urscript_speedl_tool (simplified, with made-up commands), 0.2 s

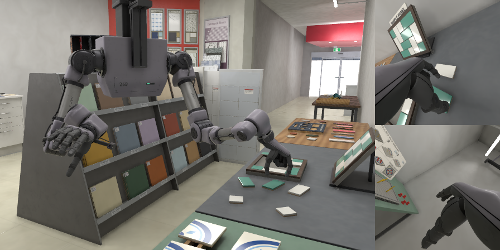R -312 242 772, -23 61 -76, 25 -72 -65, 96, tips 15 -12 123, 26 105 124, 5 106 125, -16 106 122, -40 102 103. L 351 392 1133, -9 100 2, -99 -8 -14, 41, tips 15 -8 124, 24 -84 125, 5 -43 74, -11 -40 66, -27 -37 59. Base. Camera 467, 0 18 98, 100 -1 0

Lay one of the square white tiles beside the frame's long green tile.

right: speedl(in_tool([0.000, 0.000, 0.000, 0.00, 0.00, 0.00]), a=5)
right: rq_move(0)
right: set_thumb([0.000, 0.000, 0.000])
right: set_index([0.000, 0.000, 0.000])
right: set_middle([0.000, 0.000, 0.000])
right: set_ring([0.000, 0.000, 0.000])
right: set_little([0.000, 0.000, 0.000])
left: speedl(in_tool([0.151, 0.052, -0.005, 0.25, -0.58, 0.99]), a=5)
left: rq_move(146)
left: set_thumb([0.000, 0.000, 0.000])
left: set_index([0.000, 0.000, 0.000])
left: set_middle([0.000, 0.000, 0.000])
left: set_ring([0.000, 0.000, 0.000])
left: set_little([0.000, 0.000, 0.000])
set_base([0.000, 0.000, 0.00])
